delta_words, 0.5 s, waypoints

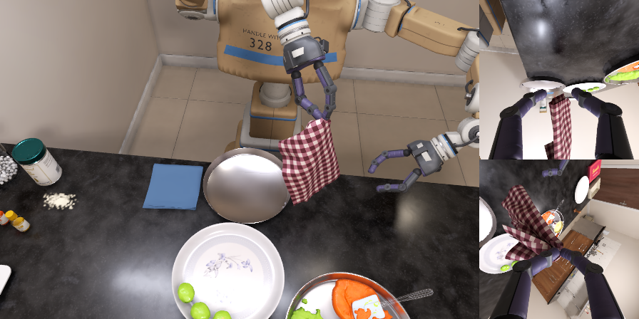R 160 497 475, 35 65 -68, 57 -72 -39, 0, tips 0 -7 146, 0 8 147. L 352 743 481, -76 64 -11, 14 -1 -99, 40, tips 0 28 146, 0 -28 146. Camera 867, 0 81 59, 100 0 0

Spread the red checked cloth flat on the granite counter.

R right 9 up 6 near 7 tipnear 15 ccw 23 tipleft 23t500527483i500461473 L right 0 tipaway 0t500500500i500500501
